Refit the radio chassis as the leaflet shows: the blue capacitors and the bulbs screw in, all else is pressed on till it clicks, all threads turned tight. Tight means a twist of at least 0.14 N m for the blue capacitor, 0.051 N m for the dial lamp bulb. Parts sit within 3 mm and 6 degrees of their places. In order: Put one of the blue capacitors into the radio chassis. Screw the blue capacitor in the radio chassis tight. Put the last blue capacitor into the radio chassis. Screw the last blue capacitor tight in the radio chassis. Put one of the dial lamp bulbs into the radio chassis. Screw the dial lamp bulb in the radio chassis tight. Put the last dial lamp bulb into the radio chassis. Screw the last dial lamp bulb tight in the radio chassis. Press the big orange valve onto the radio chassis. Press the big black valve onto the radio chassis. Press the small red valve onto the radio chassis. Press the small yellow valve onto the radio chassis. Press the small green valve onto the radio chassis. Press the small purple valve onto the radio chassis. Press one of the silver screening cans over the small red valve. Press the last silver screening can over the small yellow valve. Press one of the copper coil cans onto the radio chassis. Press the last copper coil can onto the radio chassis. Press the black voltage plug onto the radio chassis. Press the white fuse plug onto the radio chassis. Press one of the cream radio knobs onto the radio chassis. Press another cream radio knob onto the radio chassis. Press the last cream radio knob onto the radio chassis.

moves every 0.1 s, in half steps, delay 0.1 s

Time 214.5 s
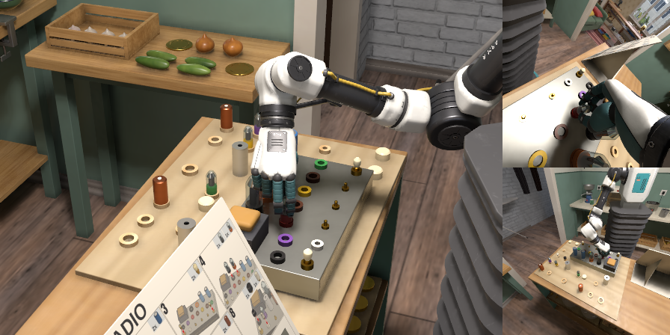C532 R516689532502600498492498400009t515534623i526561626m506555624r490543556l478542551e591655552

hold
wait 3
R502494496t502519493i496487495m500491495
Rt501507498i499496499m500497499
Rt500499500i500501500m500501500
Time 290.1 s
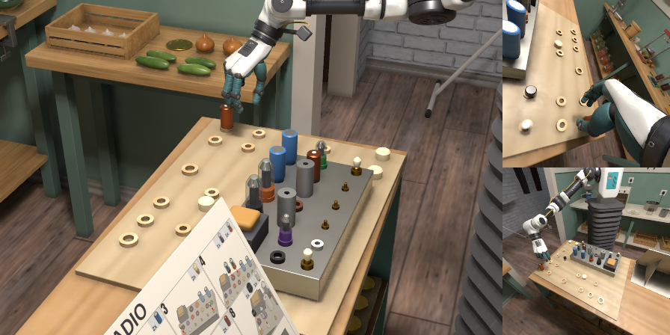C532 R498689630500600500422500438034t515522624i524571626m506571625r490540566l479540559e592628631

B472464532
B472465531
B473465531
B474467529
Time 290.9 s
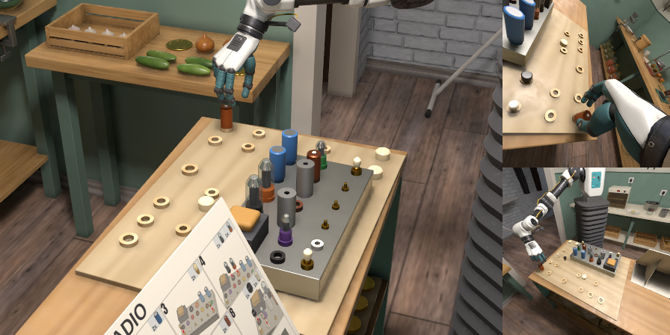C532 R493689637500600500433500426034t515522624i524571626m506571625r490540566l479540559e586628651

B480475522
B481477520
B483479518
B486482516
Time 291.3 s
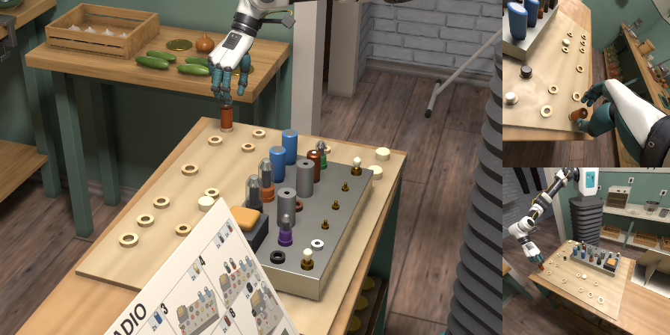C532 R490689639500600500438500422034t515522624i524571626m506571625r490540566l479540559e583628660

B488485514
B490488512
B492490509
B494493507
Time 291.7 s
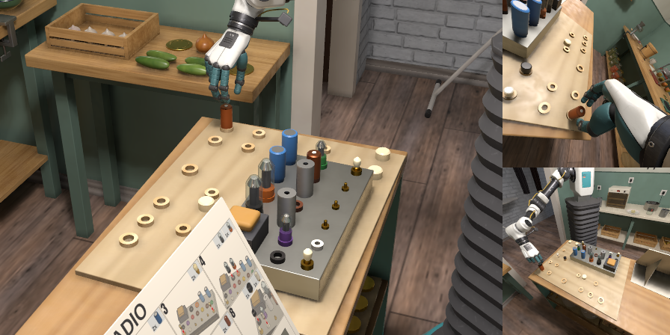C532 R489689640500600500442500419034t515522624i524571626m506571625r490540566l479540559e580628665

B496495504
hold
hold
hold
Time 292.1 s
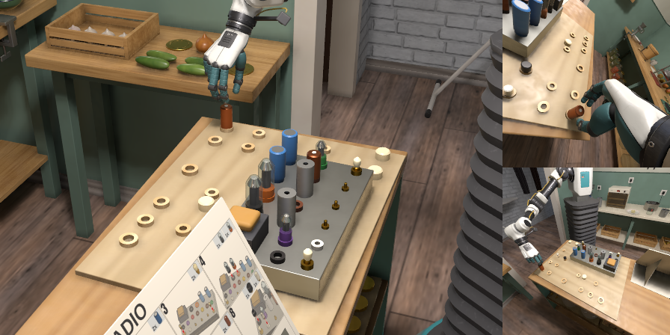C532 R488689641500600500442500418034t515522624i524571626m506571625r490540566l479540559e580628666

hold
hold
hold
R501502498
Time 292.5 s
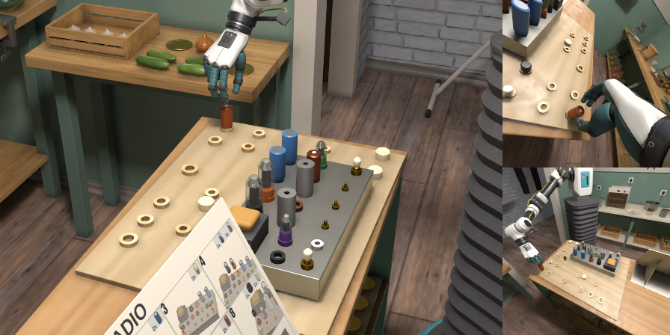C532 R488689641500600500442500418034t515522624i524571626m506571625r490540566l479540559e579628666

R497508496
R494514495500498500500
R490516493
R493522492500498500500
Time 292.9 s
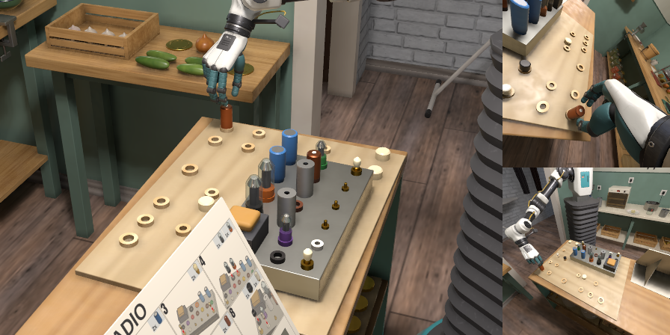C532 R488691640500600500443500418034t515522624i524571626m506571625r490540566l479540559e578629664

R498528495
R502526496
R503520499t500504501i500494500m500495500
R503514499
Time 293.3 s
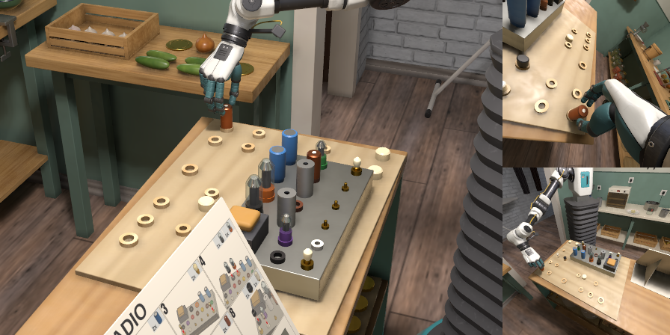C532 R486697639500600500443500418034t515522624i524571626m506571625r490540566l479540559e575631657

R504510500t500504500i500494500m500495500
Rt500506500i500494500m500495500
Rt500506500i500494500m500495500
Rt500501500i500499500m500495500
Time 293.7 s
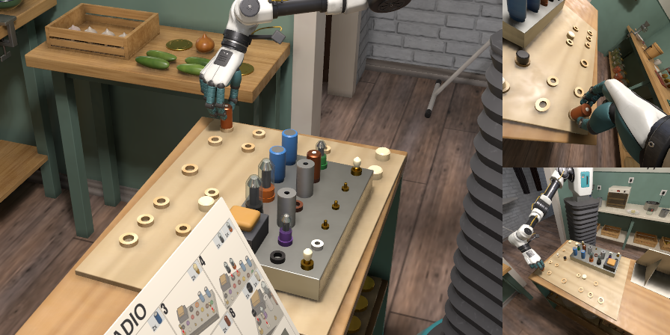C532 R486699639500600500443500418024t515526625i524565626m506565626r490540566l479540559e575631656

Rt501504499i499497499m500499499
Rt501511497i499494498m500497498r500500499
Rt502517495i499491497m500494497r500500497l500500497
Rt502518495i498490497m500493497
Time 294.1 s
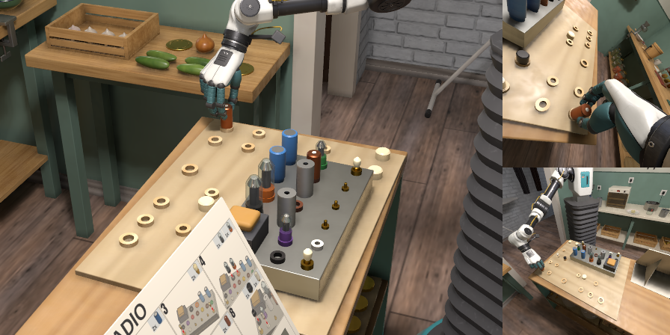C532 R486699640500600500443500418022t515527625i524564626m506563625r490540565l479540559e575631656

Ri498490497r500500497l501500497
Rr500500497l501501498
Rl501501498
Rr500500497l500500498
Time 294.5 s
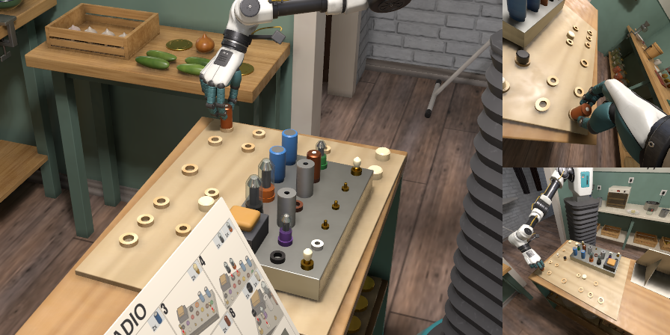C532 R486699640500600500443500418020t514528625i524564626m506563625r490540562l479540556e575631656

Rl500500498
Rr500501497l500500498
hold
Rr500501498l500501498
R505490498
R506482496
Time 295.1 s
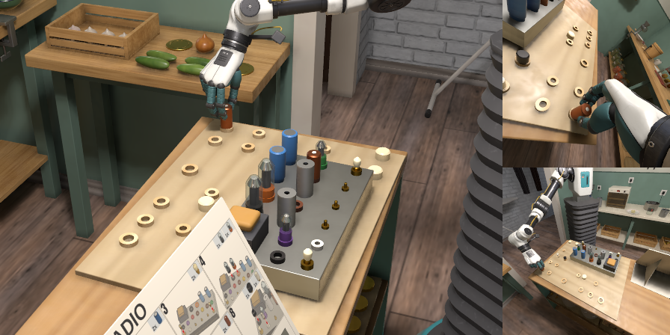C532 R486699640500600500443500418020t514528625i524564626m506563625r490541557l478541552e575631656

R505470496500498500500r500501499
R505458489500496500500
R511448474500492500500
R521446455500484500500r499502499
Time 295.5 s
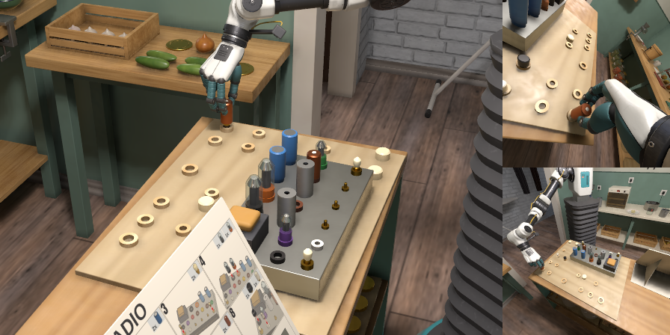C532 R487694638500600500445500417020t514528625i524564626m506563625r490542556l478541551e577630660

R528442433500476500500
R534444416500470500500
R539444398500464500500t502518495i498489497m499493497
R543446385498458499500m499492497
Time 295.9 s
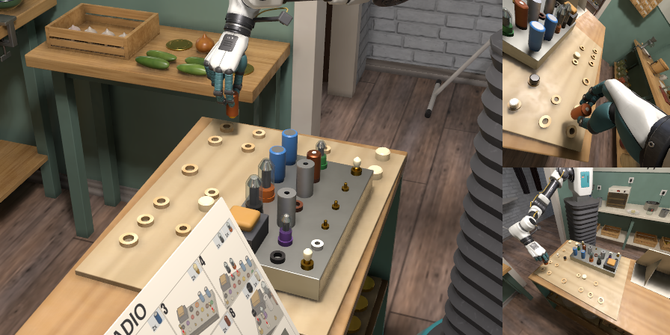C532 R491685628500600500456500410020t514528625i524564626m506563625r489543556l478541551e578630661

R545446377498456499500t503519494
R547450374500454500500
R549452370500454500500
R549454370500454500500
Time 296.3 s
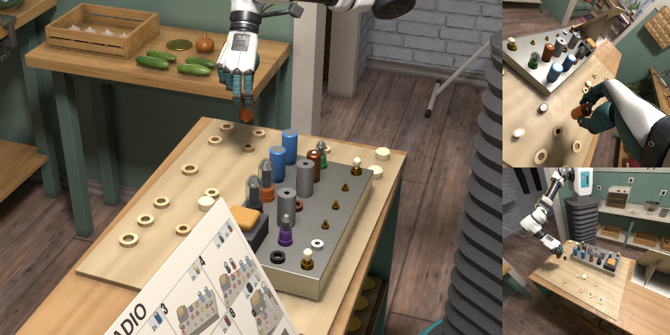C532 R499675605500600500484500401019t514528624i524564626m506562625r489543556l478541551e576635652

R550456368501452498500
R548462367501452498500
R549470366500452500500
R550480368500452500500
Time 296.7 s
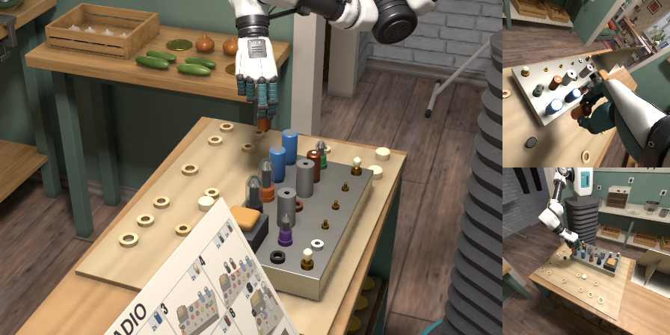C532 R508667579500600500516500401019t515529624i524564626m506562625r489543556l478541551e573639629

R549494374500454500500
R546510384500458500500
R539530403500464500500t502518495i498488496m500493498
R530546428500474500500
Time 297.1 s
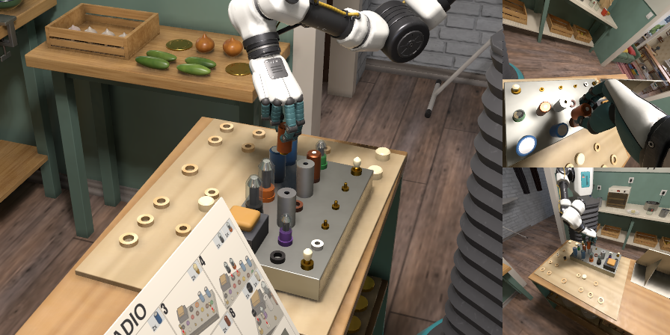C532 R517666555500600500545500411019t515529624i524564626m506562625r489543556l478541551e574637604

R520552452500482500500
R513552475
R506542488499496502500
R505532496
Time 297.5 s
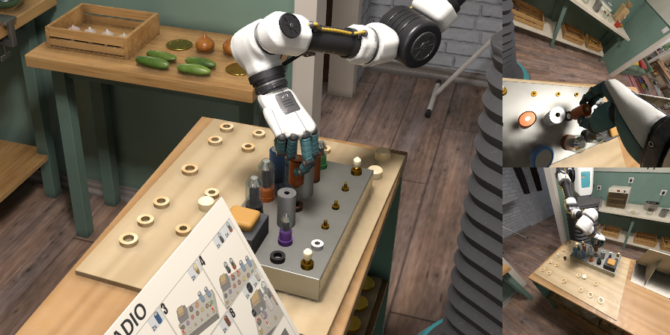C532 R522676544500600500558500418019t514528624i524563626m506562625r489543556l478541551e576635593

R504518497
R503506499500500500500
hold
hold
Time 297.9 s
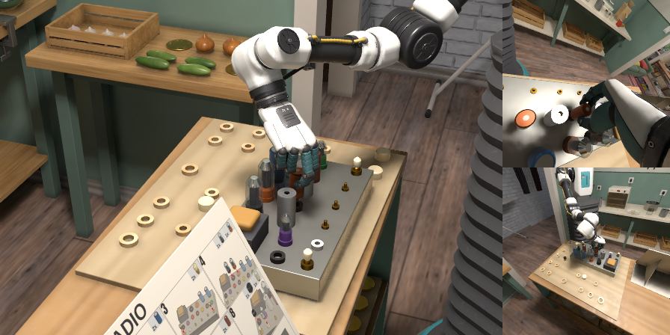C532 R522682543500600500558500418019t514528624i524563626m506562625r489543556l478541551e577635593

hold
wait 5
R502504501498500499500t504526491i497484494m500490495
R502512501496500498500t504529490i497483494m500488495
R502516501496500498500t504530489i497482494
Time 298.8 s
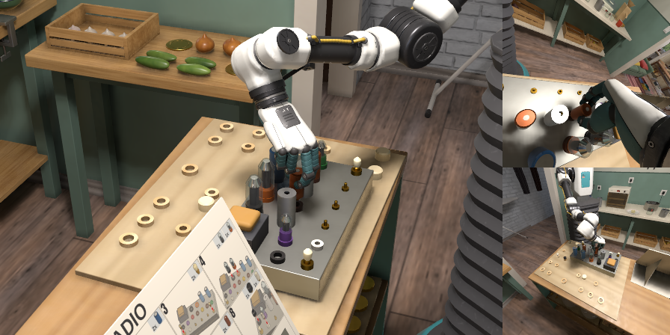C532 R522682543501600499558499419019t514528624i524563626m506562625r489543556l478541551e576635593

R502514501496500498500m500488495
R502512501t504526490i496484494m500489495
R503510499t504521493i496486495m500491496
R503510499
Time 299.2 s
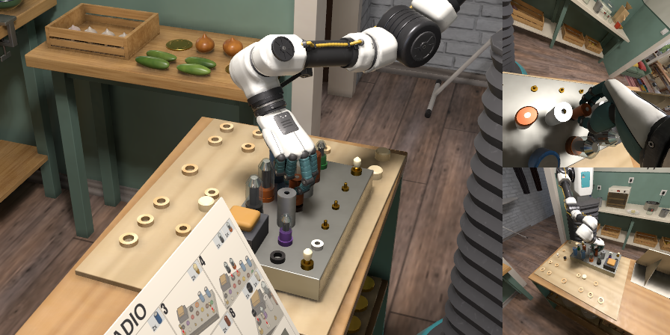C532 R521685543502600498558497419019t514529624i525563626m506562625r489543556l478541551e576634593

R503510499
R504514500t504524492
R504518502t504526491i498484495m499490496
R504522502t505529490i497483494m499489496
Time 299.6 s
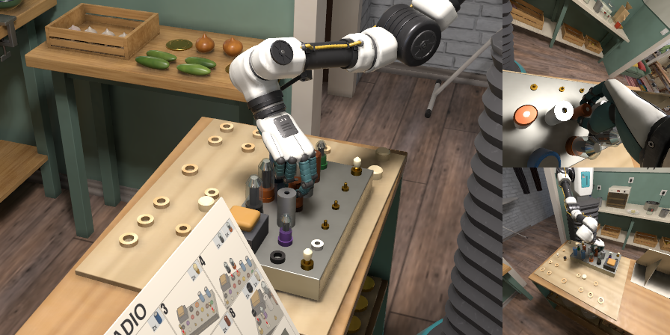C532 R521687543502600497558497419019t514528624i524563626m506562625r489543556l478541551e575634593

R504526502t505530489i497482494m499488495
R504526502t504530489i497484494
hold
hold
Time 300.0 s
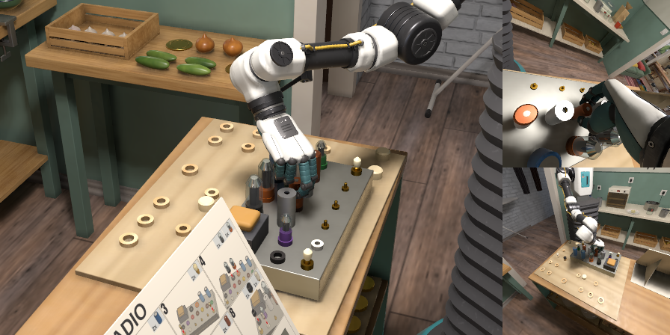C532 R521687543501600497558497419018t515529624i525563626m505561625r489543556l478541551e575633592

hold
hold
R506514501
R506506501
R506500501
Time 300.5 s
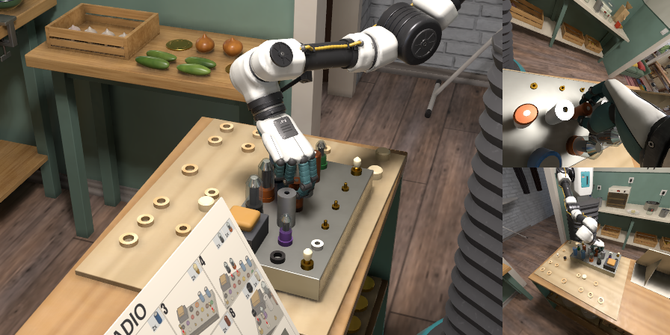C532 R521687543501600497558497418018t515529624i526563626m505561625r489543556l478541551e575633593

R504494500
R504492500
R504490500
Rt502522493i496487496m500491496
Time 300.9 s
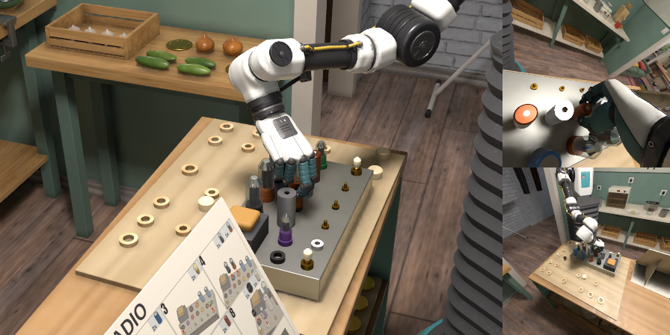C532 R521687543502600498558497418018t515529624i526564626m505561625r489543556l478541551e576634593

Rt503524492i496486496m500490496
Rt503526491i496484495m500489495
Rt504529489i497482494m500487494
R504492500
hold
Ri496483494
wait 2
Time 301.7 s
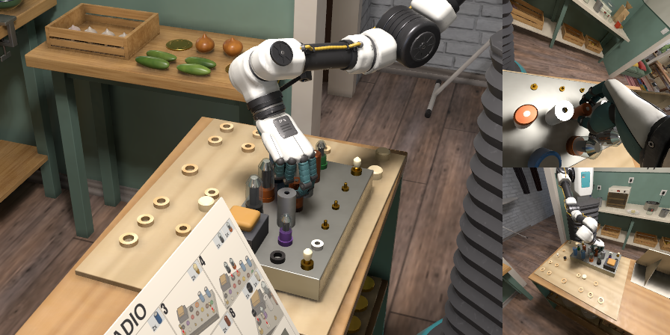C532 R521687543502600498558497419018t514529624i525564626m505561625r489543556l478541551e576634593

R504494500t502515495i498491497m500494497
Rt501500500i501500500m500499500
Rt500498500i501502500m500502500
Rt500496500i500504500m500504500
Rt500493499i500509499m500509499r500499502l500499502
Rt501494500i499507500m501509500r501496503l501497503
Rt501498500i499503499m501505500r500499505l501498505
